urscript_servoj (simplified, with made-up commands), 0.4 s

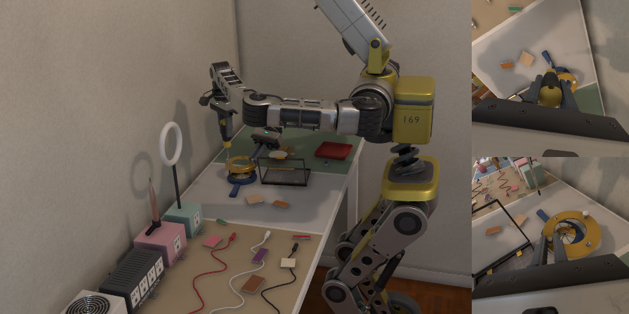R joints 27 36 -37 96 -95 50 -49, 486 -70 71, 31 81 -50, 94 -35 0, 13. L joints 96 17 -85 69 -87 98 104, 528 75 235, 0 0 -100, 78 -63 0, 33. Torso joints 366. Base. Camera -142 1696 949, 33 -84 -42, -94 -33 -8
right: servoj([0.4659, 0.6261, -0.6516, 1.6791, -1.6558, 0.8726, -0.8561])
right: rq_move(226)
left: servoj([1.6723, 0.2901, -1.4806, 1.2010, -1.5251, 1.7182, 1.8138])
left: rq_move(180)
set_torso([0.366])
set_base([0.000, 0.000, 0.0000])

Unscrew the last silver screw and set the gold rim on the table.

right: servoj([0.5594, 0.6533, -0.5815, 1.4437, -1.3961, 1.0956, -1.1845])
right: rq_move(255)
left: rq_move(255)
set_base([0.000, 0.000, 0.0003])
